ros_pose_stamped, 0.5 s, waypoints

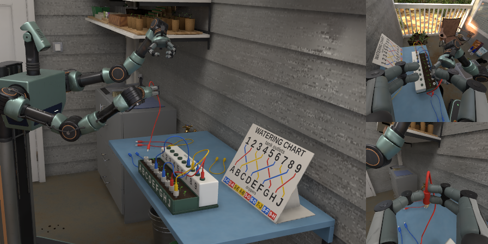R 634 77 388, -4 100 -9, 99 5 13, 6, tips 0 -13 129, 12 9 131, -12 11 131. L 676 131 542, 37 -78 -50, -90 -43 0, 28, tips 0 23 129, 12 -22 131, -12 -22 130. Base. Camera 1396 -1850 842, -28 92 -28, 95 30 2
right_pose: {position: {x: 0.6344, y: 0.0766, z: 0.3878}, orientation: {x: -0.476, y: -0.563, z: -0.497, w: 0.457}}
right_gripper: {position: 0.0057}
right_thumb: {thumb_x: 0.0000, thumb_y: -0.0129, thumb_z: 0.1288}
right_index: {index_x: 0.0115, index_y: 0.0092, index_z: 0.1308}
right_middle: {middle_x: -0.0115, middle_y: 0.0107, middle_z: 0.1306}
left_pose: {position: {x: 0.6764, y: 0.1310, z: 0.5420}, orientation: {x: 0.733, y: -0.460, z: 0.423, w: 0.267}}
left_gripper: {position: 0.0277}
left_thumb: {thumb_x: 0.0000, thumb_y: 0.0231, thumb_z: 0.1292}
left_index: {index_x: 0.0115, index_y: -0.0218, index_z: 0.1306}
left_middle: {middle_x: -0.0115, middle_y: -0.0217, middle_z: 0.1303}
base: {forward: 0.0000, left: 0.0000, turn_left: 0.000}

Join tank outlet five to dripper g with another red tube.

right_pose: {position: {x: 0.6352, y: 0.0526, z: 0.5074}, orientation: {x: -0.666, y: -0.538, z: -0.407, w: 0.318}}
right_gripper: {position: 0.0000}
right_thumb: {thumb_x: 0.0000, thumb_y: -0.0001, thumb_z: 0.1205}
right_index: {index_x: 0.0115, index_y: -0.0018, index_z: 0.1245}
right_middle: {middle_x: -0.0115, middle_y: -0.0014, middle_z: 0.1239}
left_pose: {position: {x: 0.6990, y: 0.1289, z: 0.4406}, orientation: {x: 0.683, y: -0.435, z: 0.511, w: 0.286}}
left_gripper: {position: 0.0278}
left_thumb: {thumb_x: 0.0000, thumb_y: 0.0230, thumb_z: 0.1292}
left_index: {index_x: 0.0115, index_y: -0.0222, index_z: 0.1306}
left_middle: {middle_x: -0.0115, middle_y: -0.0217, middle_z: 0.1302}
base: {forward: 0.0000, left: 0.0001, turn_left: 0.001}
